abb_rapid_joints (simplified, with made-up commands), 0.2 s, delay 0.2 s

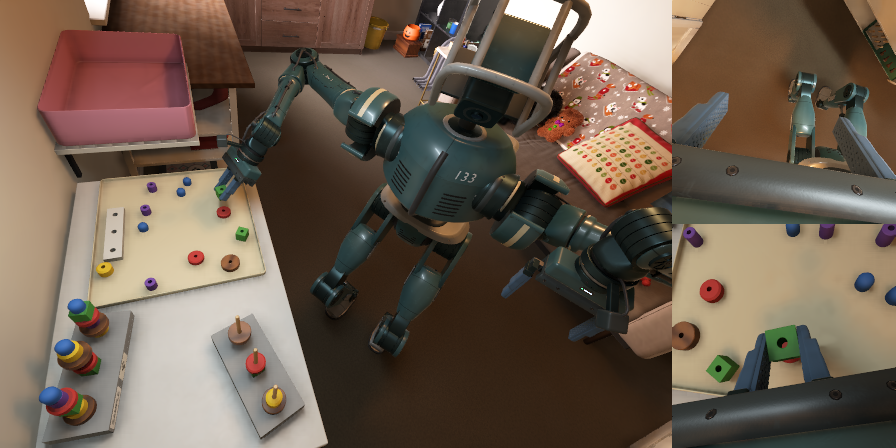R joints 90 115 -105 137 46 -53 -124, 341 -462 93, 61 -21 -77, -32 -95 0, 27. L joints 145 69 -106 121 -55 110 -125, 300 292 320, 0 0 -100, 0 -100 0, 110. Torso joints 299. Base. Camera 753 79 778, -60 -26 -76, -57 80 17
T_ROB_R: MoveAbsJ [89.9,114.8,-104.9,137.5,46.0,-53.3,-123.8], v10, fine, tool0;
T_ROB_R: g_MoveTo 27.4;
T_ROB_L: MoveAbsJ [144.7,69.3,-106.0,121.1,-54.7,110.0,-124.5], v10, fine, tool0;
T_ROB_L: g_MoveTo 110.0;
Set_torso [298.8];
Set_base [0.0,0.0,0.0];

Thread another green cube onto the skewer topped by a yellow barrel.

T_ROB_R: MoveAbsJ [92.1,92.7,-103.1,136.9,43.2,-67.6,-106.0], v500, fine, tool0;
T_ROB_R: g_MoveTo 0.0;
T_ROB_L: MoveAbsJ [144.5,69.4,-106.1,121.2,-54.8,109.9,-124.5], v10, fine, tool0;
Set_torso [299.7];
Set_base [-0.1,0.1,0.0];
